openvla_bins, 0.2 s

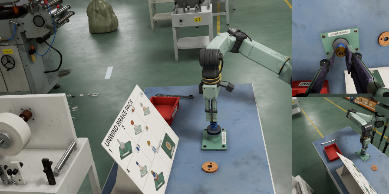R 269 72 1379, 13 89 44, -34 46 -82, 27. Base. Camera 830, -13 -89 -44

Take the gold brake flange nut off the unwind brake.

128 128 128 139 203 166 57 128 128 128
